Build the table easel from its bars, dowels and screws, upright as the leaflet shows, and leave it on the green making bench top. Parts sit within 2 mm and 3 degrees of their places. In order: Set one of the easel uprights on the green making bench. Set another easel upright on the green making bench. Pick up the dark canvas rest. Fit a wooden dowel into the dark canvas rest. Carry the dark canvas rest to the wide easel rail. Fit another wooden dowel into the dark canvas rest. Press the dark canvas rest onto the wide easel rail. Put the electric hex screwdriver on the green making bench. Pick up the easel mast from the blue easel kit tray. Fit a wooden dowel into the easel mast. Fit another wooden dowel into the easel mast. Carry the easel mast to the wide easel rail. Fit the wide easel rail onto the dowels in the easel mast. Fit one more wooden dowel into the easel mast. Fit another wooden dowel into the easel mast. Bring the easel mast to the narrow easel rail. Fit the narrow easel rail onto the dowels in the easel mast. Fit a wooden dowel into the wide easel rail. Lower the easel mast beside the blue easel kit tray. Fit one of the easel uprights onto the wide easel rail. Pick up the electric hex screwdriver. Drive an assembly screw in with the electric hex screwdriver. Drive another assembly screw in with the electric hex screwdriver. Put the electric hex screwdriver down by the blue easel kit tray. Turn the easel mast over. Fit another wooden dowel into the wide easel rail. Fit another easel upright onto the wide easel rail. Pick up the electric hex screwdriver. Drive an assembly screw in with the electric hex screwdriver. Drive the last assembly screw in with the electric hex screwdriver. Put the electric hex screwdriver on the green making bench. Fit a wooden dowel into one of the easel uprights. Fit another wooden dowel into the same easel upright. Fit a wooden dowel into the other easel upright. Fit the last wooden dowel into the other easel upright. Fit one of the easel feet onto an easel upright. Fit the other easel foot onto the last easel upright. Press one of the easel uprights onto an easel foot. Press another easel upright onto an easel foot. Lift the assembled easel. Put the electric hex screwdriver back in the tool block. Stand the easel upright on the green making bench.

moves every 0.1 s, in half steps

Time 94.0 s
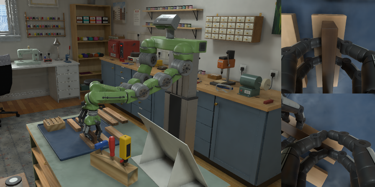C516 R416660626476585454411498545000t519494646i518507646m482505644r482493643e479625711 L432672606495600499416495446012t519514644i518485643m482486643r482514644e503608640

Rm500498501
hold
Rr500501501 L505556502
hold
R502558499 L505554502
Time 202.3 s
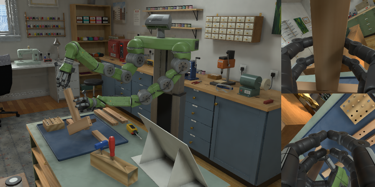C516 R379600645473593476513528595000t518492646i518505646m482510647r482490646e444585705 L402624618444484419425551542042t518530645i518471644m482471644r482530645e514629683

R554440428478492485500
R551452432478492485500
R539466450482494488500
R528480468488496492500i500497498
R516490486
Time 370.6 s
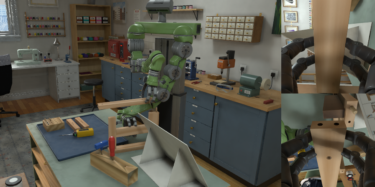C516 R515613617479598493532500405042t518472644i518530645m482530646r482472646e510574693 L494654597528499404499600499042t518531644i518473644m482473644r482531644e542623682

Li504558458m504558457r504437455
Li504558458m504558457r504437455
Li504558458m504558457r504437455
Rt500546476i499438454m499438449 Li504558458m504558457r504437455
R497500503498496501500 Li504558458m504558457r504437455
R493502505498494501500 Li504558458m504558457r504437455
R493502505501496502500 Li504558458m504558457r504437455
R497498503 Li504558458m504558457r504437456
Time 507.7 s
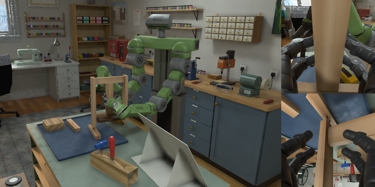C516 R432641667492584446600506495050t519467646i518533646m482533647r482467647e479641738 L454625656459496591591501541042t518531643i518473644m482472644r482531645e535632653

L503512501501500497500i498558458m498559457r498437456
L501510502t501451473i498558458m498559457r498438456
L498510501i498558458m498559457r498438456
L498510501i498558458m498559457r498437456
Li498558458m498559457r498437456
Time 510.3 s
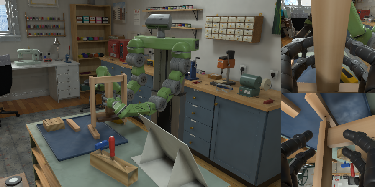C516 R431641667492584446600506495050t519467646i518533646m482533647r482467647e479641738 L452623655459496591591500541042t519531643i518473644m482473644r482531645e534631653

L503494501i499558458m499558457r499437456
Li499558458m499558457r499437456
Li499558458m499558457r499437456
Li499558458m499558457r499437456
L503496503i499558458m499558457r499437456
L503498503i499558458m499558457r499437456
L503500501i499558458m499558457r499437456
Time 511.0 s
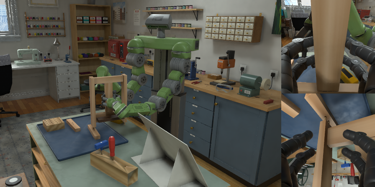C516 R431641667492584446600506495050t519467646i518533646m482533647r482467647e479641738 L452624656459496591591500541042t519531643i518473644m482473644r482531645e534631653

L503500501i499558458m499558457r499437456
L503500503i499558458m499558457r499437456
L503502503i499558458m499558457r499437456
L503504503i499558458m499558457r499437456
L503502501501500497500i499558458m499558457r499437456
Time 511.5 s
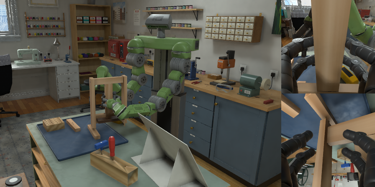C516 R431641667492584446600506495050t519467646i518533646m482533647r482467647e479641738 L452625656459496591591500541042t519531643i518473644m482473644r482531645e534631653

L503502501502500495500i499558458m499558457r499437456
L503506501502500495500i499558458m499558457r499437456
L503506501502500495500i499558458m499559457r499437456
Li499558458m499559457r499437456
L501504502504500494500i499558458m499559457r499437456
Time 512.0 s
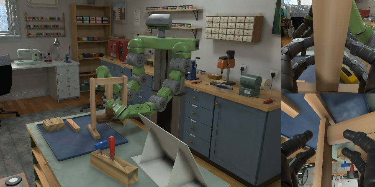C516 R432641667492584446600506495050t519467646i518533646m482533647r482467647e479641738 L453626656459496591591499541042t519531643i518473644m482472644r482531645e534631653

Li499558458m499559457r499437457
L500502500i499558458m499559457r499438457
L500502500501500493500i499558458m499559457r499438457
Li499558458m499559457r499437457
Li499558458m499559457r499437457
Li499558458m499559457r499437456
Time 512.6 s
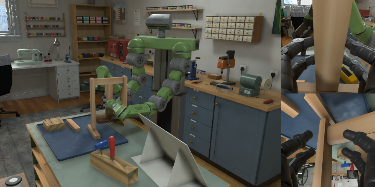C516 R432641667492584446600506495050t519467646i518533646m482533647r482467647e479641738 L453626656459497591591499541042t519531643i518473644m482472644r482531645e533631653

R495502502501498502500t500502500i500497500m500496499r500504499 L500500500502500495500i499558458m499559457r499437456
R484508503506494504500t500515497i500479495m500478494r500522495 L500498500501500497500i499558458m499559457r499437456
R464518503515488504500t500503500i500496500m500495500r500504500 L500496500502500499500i499558458m499559457r499437456
R439532505525478507500t500498501i500503501m500504501r500496501 L500494500500500500500
R419544509530472509500 L502494499500500500500
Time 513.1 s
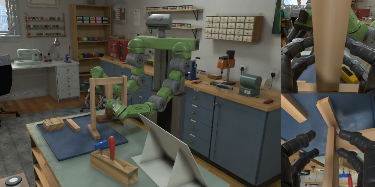C516 R421646668495590457599510508041t519471646i518528646m482527646r482473646e474637734 L452626656459497591591500541042t519531643i518473644m482473644r482531645e533631653

R409550512534468509500 L503494501
R404552511536466508500
R404552511538464507500
R406552510536464506500 L503494501
R413548510532466503500
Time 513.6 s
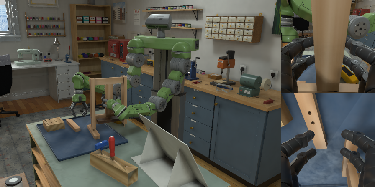C516 R396661671500599487590505542045t519470647i518531646m482531646r482469646e457625724 L452626655459497591591500541042t519531643i518473644m482473644r482531645e534631653

R425540509528472503500
R450526506519480505500
R474512505511488504500
R493504503
R501498502
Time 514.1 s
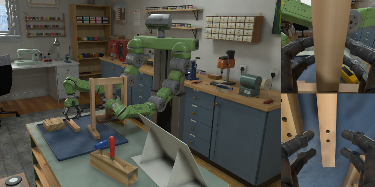C516 R386667673500600500584500554045t519470647i518531646m482531646r482469646e447619717 L452626655459497591591500541042t519531643i518473644m482473644r482531645e534631653

R504498500501500502500
hold
R503498501
R503500501t500498500i500501500m500501500r500499500
R504504500
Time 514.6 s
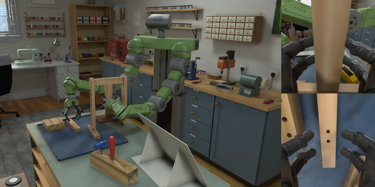C516 R386667672500600500584500554046t519469647i518531646m482531646r482469646e447619717 L452626655459497591591500541042t519531643i518473644m482473644r482531645e534631653

R504512500
R504520500i500501500
R504526500
R506530499
R504530500
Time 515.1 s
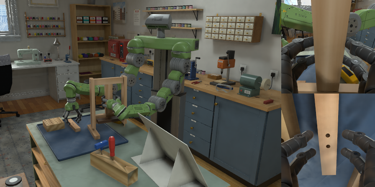C516 R386674672500600500584500554048t519468647i518532646m482532646r482468646e448622717 L452626655459497591591500541042t519531643i518473644m482473644r482531645e534631653

R503526501
R503520501
R503512501
R505506502
hold
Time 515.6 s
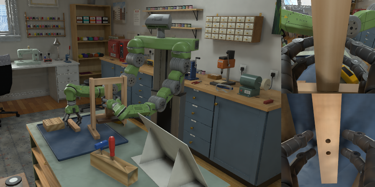C516 R386679672500600500584500554048t519468647i518532646m482532646r482468646e448624717 L452626655459497591591500541042t519531643i518473644m482473644r482531645e534631653

hold
R503496501
Rt500505500i500495500m500495500r500505500
hold
Rt500505500
Rt500505500i500495500m500496500r500504500
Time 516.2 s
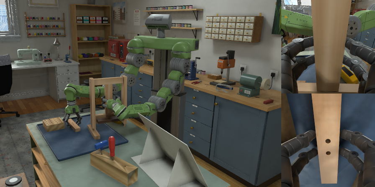C516 R386679672500600500584500554039t519473647i518527646m482527646r482473646e448624717 L452626655459497591591500541042t519531643i518473644m482473644r482531645e534631653

Rt500505500i500495500m500496500r500504500
Rt500505500m500496500r500504500
Rt499500500i500501500m500501500r500504500
Rt500518493i500475491m500476491r500524491
Rt500536481i500452471m500452472r500547472
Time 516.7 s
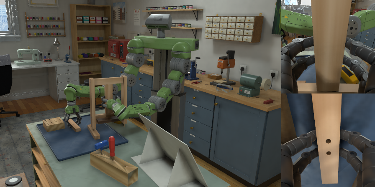C516 R386679672500600500584500554030t519477646i518524646m482524646r482478646e448624717 L452626655459497591591500541042t519531643i518473644m482473644r482531645e534631653

Rt500547466i500440447m500440448r500558449
Rt500546467i500441448m500441449r500557450
Rt500545468i500441449r500557451
Rt500544470m500441450r500556453
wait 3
R503488501
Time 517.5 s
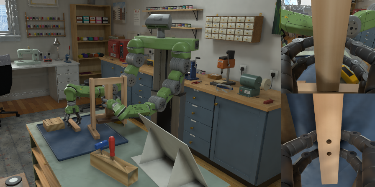C516 R386679672500600500584500554028t519479645i518524645m482523645r482479645e449624717 L452626655459497591591500541042t519531643i518473644m482473644r482531645e534631653

R503478501
R503462501
R504450500500502500500
R506448493500514500500
R505456487500528500500
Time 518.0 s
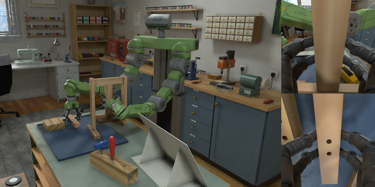C516 R386670671500600500586500551028t519479645i518524645m482523645r482479645e448621717 L452626656459497591591500541042t519531643i518473644m482473644r482531645e534631653

R505472476500550500500
R506484464500566500500
R508494459500576500500
R508496457500580500500
R507496460500582500500
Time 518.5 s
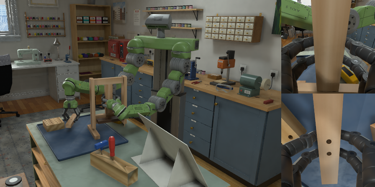C516 R387667662500600500600500493028t519479645i518524645m482523645r482479645e446618710 L452626655459497591591500541042t519531643i518473644m482473644r482531645e534631653

R508494459498582501500
R507498460498578501500
R508502464498570501500
R508510473498554501500
R506516484498536501500
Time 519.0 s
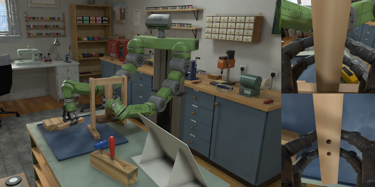C516 R388668652501600500575500433028t519479645i518524645m482523645r482479645e444616704 L452626655459497591591500541042t519531643i518473644m482473644r482531645e534631653

R504516494498518501500
R504512500
hold
hold
R503496501
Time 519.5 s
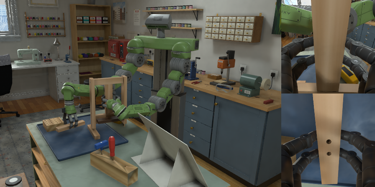C516 R388672651500600499569499428028t519479645i518524645m482523645r482479645e444617704 L452626655459497591591500541042t519531643i518473644m482473644r482531645e534631653

hold
Rt499543471i500441448m500441449
hold
R503498503
R503504503
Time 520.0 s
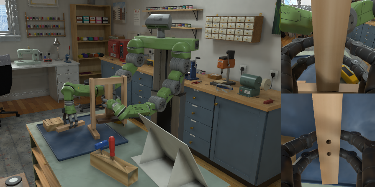C516 R388672650500600499569499428028t518479645i518523645m482523645r482479645e444617704 L452626655459497591591500541042t519531643i518473644m482473644r482531645e534631653

R506512504
R506518504
R505520502
R503518503497500499500
R503514503
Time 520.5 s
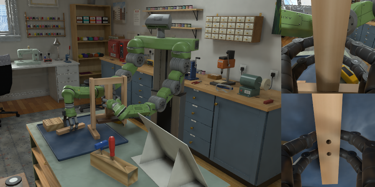C516 R388677651501600499569498428028t518479645i518523645m482523645r482479645e445619704 L452626655459497591591500541042t519531643i518473644m482473644r482531645e534631653

R503510503
R503504503
R503500503
hold
hold
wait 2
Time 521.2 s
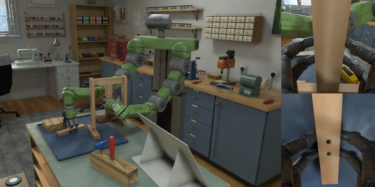C516 R388679651501600498569498428029t518479645i518523645m482523645r482479645e444619705 L452626655459497591591500541042t519531643i518473644m482473644r482531645e534631653

R505498502t500525489i500462481m500462481r500535483
Rt500501500i500499500m500499500r500501500
Rt500499500i500501500m500501500r500500501
Rt500499500i500501500m500501500r500499500
Rt500499500i500501500m500501500
Rt500498500i500501500m500501500r500499500
Rt500492500i500507500m500507500r500492500
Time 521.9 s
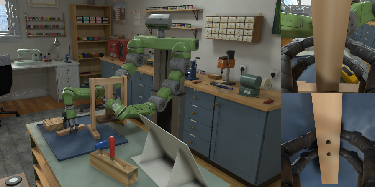C516 R388680651501600498569498428035t518475645i518526646m482527646r482476646e445620705 L452626655459497591591500541042t519531643i518473644m482473644r482531645e534631653

Rt500491500r500490500
Rt500494501
Rr500497500
Ri500501501r500500501
hold
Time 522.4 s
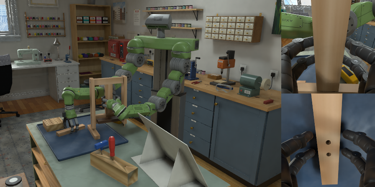C516 R388680651501600498569498428050t518467646i518533646m482533646r482467646e445620705 L452626655459497591591500541042t519531643i518473644m482473644r482531645e534631653

hold
R503488501 L505472502
R503478501 L505450502
R503462503501498502500 L503438503
R507450506499496503500 L503442503
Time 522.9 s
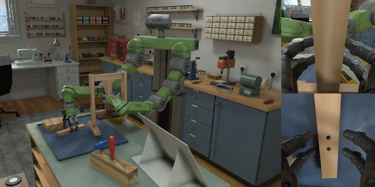C516 R388674651500600498570498428050t518467646i518533647m482533646r482467647e445619705 L452617655459497591591499541042t519531643i518473644m482473644r482531645e533630653

R511440510493484505500 L505460502
R517442519488470512500
R523446527482452519500
R527450536478440525500
R529454542477432532500
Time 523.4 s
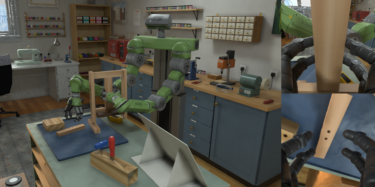C516 R392660656488597480592503460050t518467646i518533647m482533646r482467647e452628714 L452615655459497591591499541042t519531643i518473644m482473644r482531645e533629652

R531456541479430537500
R531456541482432543500 L503492503499500503500
R530456539483434547500
R529458535485440546500
R525462533489448544500
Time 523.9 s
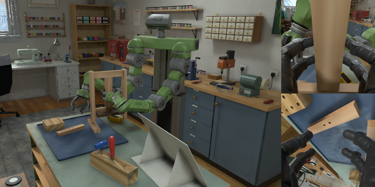C516 R399649666471583453591540513050t518467646i518533647m482533646r482467647e467640731 L452614656459497591591500541042t519531643i518473644m482473644r482531645e533629652

R519472524493462534500
R514482516496476521500
R508490508499488512500
hold
hold
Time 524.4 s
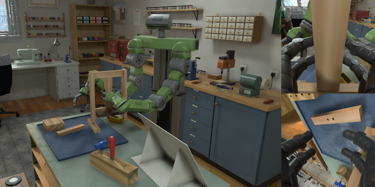C516 R400645668467578446581553526050t518467646i518533647m482533646r482467647e472644736 L452614655459497591591500541042t519531643i518473644m482473644r482531645e533629652

hold
L499494494502492505500
L490494482505484511500
L478494466507472521500
L468494451510460528500
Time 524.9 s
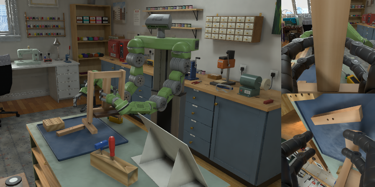C516 R400645668467578446581553526050t518467646i518533647m482533646r482467647e472644736 L448614650447488584584507554042t519531643i518473644m482473644r482531645e535630652

L462494443510448533500
L459492437510444533500
L457492438509442531500
L456492439508440529500
L456492439508438527500
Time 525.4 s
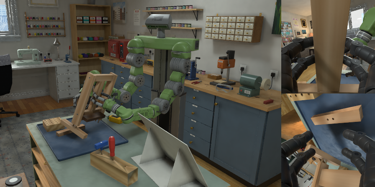C516 R400646668467578446581553526050t518467646i518533647m482533646r482467647e472644736 L435614632419465547543518588042t519531643i518473644m482473644r482531645e540636657

L455488437504436524500
L454488439503434523500
L454488439504434520500
L452488440503434516500
L452484440503434512500
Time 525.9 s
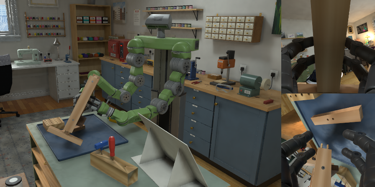C516 R400646668467578446581553526050t518467646i518533647m482533646r482467647e472644736 L422613612414450494484517597042t519531643i518473644m482473644r482531645e538639663

L452484440504436509500
L452486445505438507500
L455484457505440502500
L459484472509444496500
L474484509515458489500
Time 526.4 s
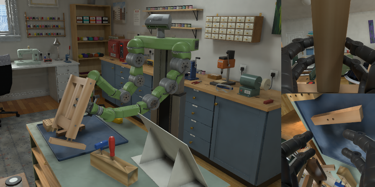C516 R400646668467578446581552526050t518467646i518533647m482533646r482467647e472644736 L410613598429453447436510577042t519531643i518473644m482473644r482531645e524633666

Re497502497 L486484552521476484500e498492549
L496484580525488482500t500452474i500559457r500437455
L502480593527494482500
L503484597526498480500
L503488597526498480500
